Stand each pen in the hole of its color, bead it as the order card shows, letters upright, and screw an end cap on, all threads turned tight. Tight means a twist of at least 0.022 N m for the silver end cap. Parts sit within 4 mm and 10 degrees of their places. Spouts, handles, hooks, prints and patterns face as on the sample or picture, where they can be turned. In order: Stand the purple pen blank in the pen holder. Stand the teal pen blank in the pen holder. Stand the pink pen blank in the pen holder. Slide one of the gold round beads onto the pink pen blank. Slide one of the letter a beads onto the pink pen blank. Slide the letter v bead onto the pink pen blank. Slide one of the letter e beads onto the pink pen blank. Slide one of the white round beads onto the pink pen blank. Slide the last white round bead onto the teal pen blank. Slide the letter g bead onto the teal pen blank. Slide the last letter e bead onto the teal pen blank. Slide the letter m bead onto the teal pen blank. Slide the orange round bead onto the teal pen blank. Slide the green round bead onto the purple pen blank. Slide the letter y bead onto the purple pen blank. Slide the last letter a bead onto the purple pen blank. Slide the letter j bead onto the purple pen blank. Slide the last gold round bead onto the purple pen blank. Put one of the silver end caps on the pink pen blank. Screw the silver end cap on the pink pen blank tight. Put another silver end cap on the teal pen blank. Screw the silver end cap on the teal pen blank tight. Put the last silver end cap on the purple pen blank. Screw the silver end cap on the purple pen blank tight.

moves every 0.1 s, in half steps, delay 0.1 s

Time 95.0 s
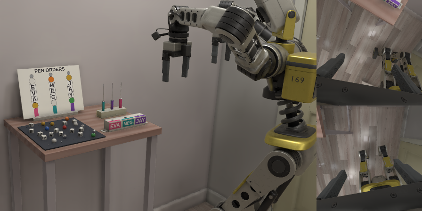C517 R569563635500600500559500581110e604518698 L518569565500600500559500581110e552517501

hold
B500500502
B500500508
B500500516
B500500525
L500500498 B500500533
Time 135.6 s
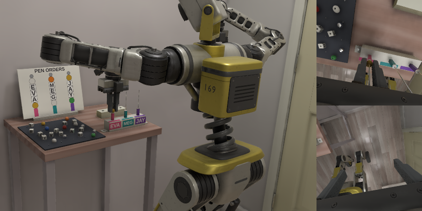C517 R560563636500600500579500561110e624540645 L461610589500600500577500564014e423543528

hold
hold
hold
L500496500
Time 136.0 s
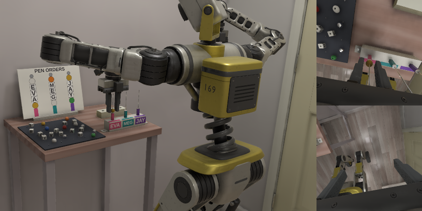C517 R560563636500600500579500561110e624540645 L461610589500600500577500564025e423543528

L500476500
L501450502
L500424500
L494410500
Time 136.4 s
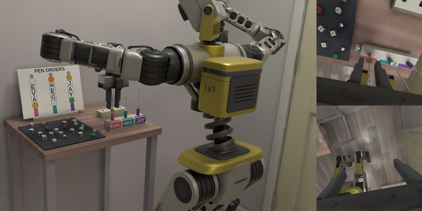C517 R560562636500600500579500561110e624540645 L461605589500600500577500564025e424541528

L469422502
L441448505499498498500e501478472
L420490505e496502470
L409526504500498500500e493522473
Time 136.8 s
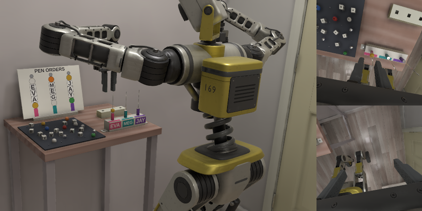C517 R560563636500600500579500561110e624540645 L454589589500600500577500564025e424535524

L411550504501498502500e493528479
L415560504501496502500e495524485
L420566505
L422570504500498500500
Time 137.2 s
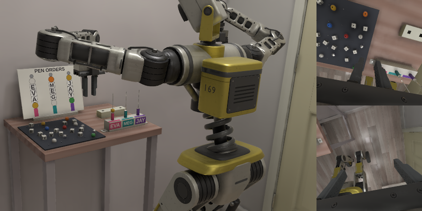C517 R560562636500600500579500561110e624540645 L434599590500600500575500566025e423541519

L425572503500498500500
L427570503
L441562505501498502500
L459550503
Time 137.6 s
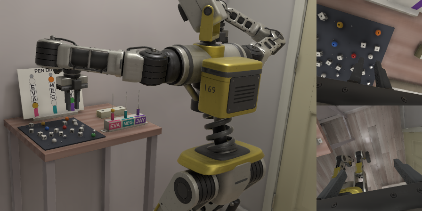C517 R560562636500600500579500561110e624540645 L419612591501600500574499567025e422547520

L479532500501498502500
L492518501
L498508501
hold
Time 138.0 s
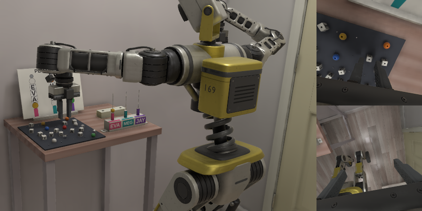C517 R560562636500600500579500561110e624540645 L414620591500600500573500568025e422550521

hold
hold
L500512500
L500524500
L500530500
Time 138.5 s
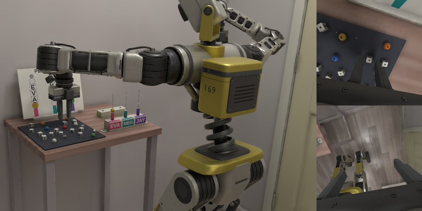C517 R560562636500600500579500561110e624540645 L413622591500600500573500568025e422551521

L500524500
L500516500
hold
L500500500
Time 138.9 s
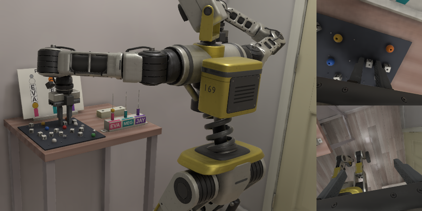C517 R560562636500600500579500561110e624540645 L413627591500600500573500568025e422553522

L500498500500500500475
hold
hold
L500500500
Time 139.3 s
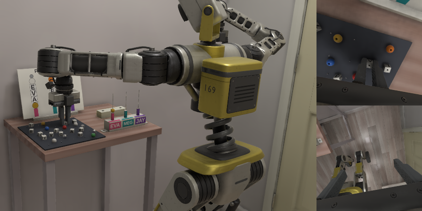C517 R560562636500600500579500561110e624540645 L413627591500600500573500568013e422553522

L500496500
L504472499e499484496
L513444500e500472494
L537426498500498500500e500464487
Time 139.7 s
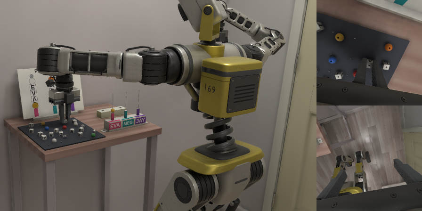C517 R560562636500600500579500561110e624540645 L414623591500600500573500568013e422552522

L564422496
L578420496
L585424496499498498500
L585426496
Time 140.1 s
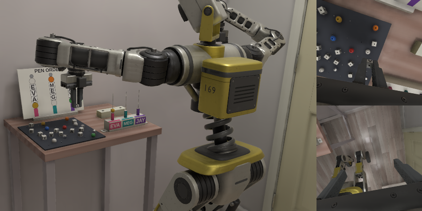C517 R560562636500600500579500561110e624540645 L428606591500600500573500569013e422544519

L587426497499498498500
L591430496500496500500
L593440495
L585458496e509468527
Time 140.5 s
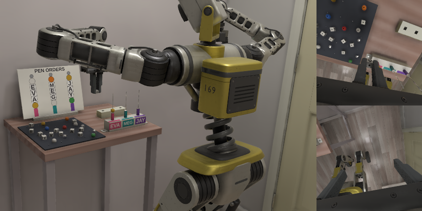C517 R560562636500600500579500561110e624540646 L447591590499600501571500571013e423538521

L573476497e509474527
L550490498499498498500
L527498500
hold
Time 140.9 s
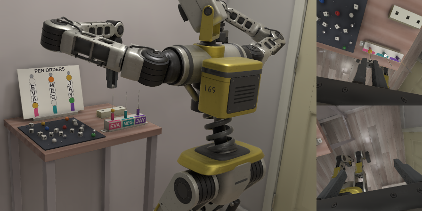C517 R560563636500600500579500561110e624540645 L460586589500600500570500571013e425533526

hold
L500500500
hold
L500502500
L498516501
L498528501
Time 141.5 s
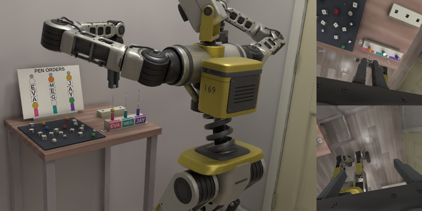C517 R560562636500600500579500561110e624540645 L461586589500600500570500571013e425533526

L500528500
L500522500
L500512500
hold
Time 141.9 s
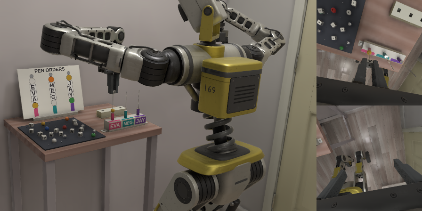C517 R560562636500600500579500561110e624540645 L461592589500600500570500571013e424535526

hold
L500520500
L500540500
L500556500
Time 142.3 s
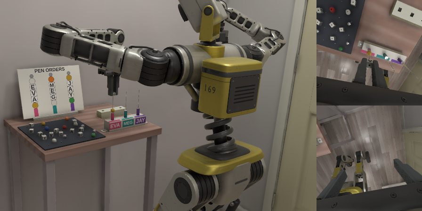C517 R560562636500600500579500561110e624540645 L461595589500600500570500571013e424536527

L502558499
L502546499e500512506
L500530500e499508503
Le501502502
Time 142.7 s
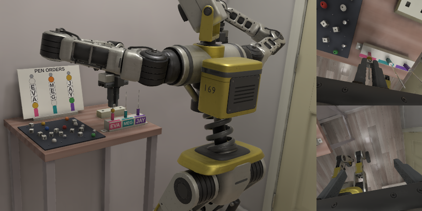C517 R560563636500600500579500561110e624540645 L461605589500600500570500571013e424541528

L499504498
L500500500
hold
L500500500500500500512
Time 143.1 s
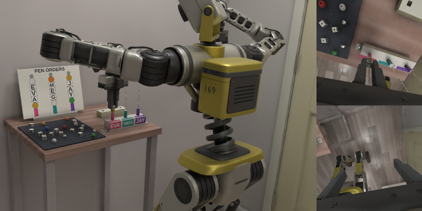C517 R560562636500600500579500561110e624540646 L461606589500600500570500571013e424541528

hold
L500500500
hold
L500496500
L500472500
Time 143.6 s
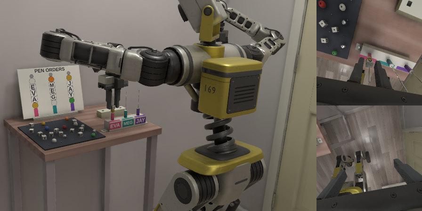C517 R560562636500600500579500561110e624540646 L461606589500600500570500571025e424541528

L498444501
L492420496500502500500
L482412489498504501500
L451440472498512501500
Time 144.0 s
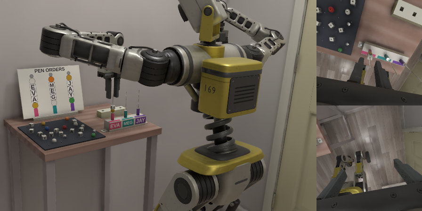C517 R560563636500600500579500561110e624540646 L460593588500600500571500571025e424537526

L423482456500522500500
L407518448500528500500e494526416
L410538449500528500500e499526418
L415550452500526500500
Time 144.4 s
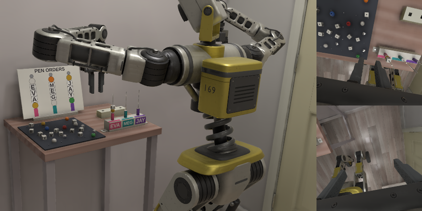C517 R560562636500600500579500561110e624540645 L443591579500600500581500558025e423538512

L420558455498526501500
L421562456498526501500
L423564456501526502500
L423566456501526502500
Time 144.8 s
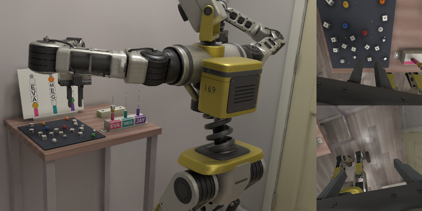C517 R560563636500600500579500561110e624540645 L426603570501600500591500542025e424545499

L425564457500526500500
L436560464500522500500
L451552472501518502500
L472536484501512502500
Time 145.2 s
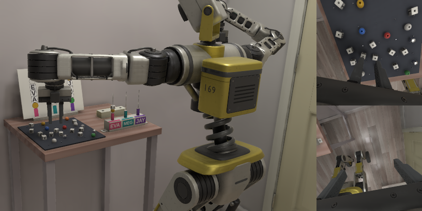C517 R560562636500600500579500561110e624540645 L411617561501600500597499526025e426550492

L490520495500508500500
L500510500
hold
L500500500
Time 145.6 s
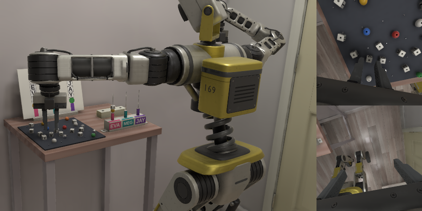C517 R560563636500600500579500561110e624540645 L409621560501600500598499521025e426551491

hold
L500500500
L500512500499498503500
L498524501
L498528501
L500524500
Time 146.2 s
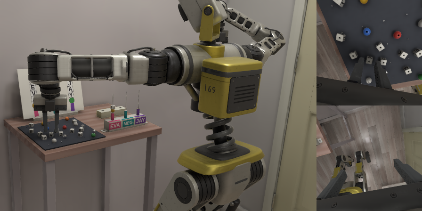C517 R560562636500600500579500561110e624540645 L409623560500600500598501521025e426551492

L500514500
hold
hold
L503500501500500500475
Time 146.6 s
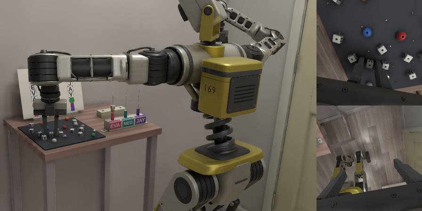C517 R560562636500600500579500561110e624540645 L409627560499600500598501522025e426552492

hold
L500500500
hold
L500496500
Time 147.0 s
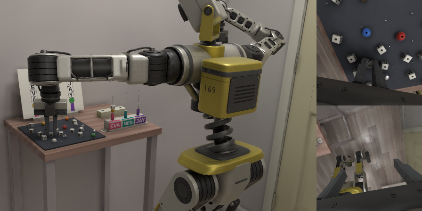C517 R560563636500600500579500561110e624540645 L409627560499600500598501522013e426552492

L503472501e499488496
L511446507500498500500e504484494
L534432520500490500500e501482502
L559430533500480500500e496484514
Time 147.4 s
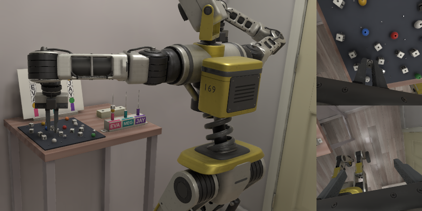C517 R560563636500600500579500561110e624540645 L411619561499600500597501523013e426550492

L574430541500474500500e493478525
L579434544499474498500
L580436545499474498500
L580438545499474498500
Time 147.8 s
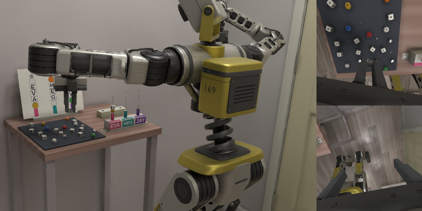C517 R560562636500600500579500561110e624540645 L427604570499600500592501540013e425546497

L580438545500472500500
L582440545500472500500
L585448548499472498500
L585456548501474497500e505462574
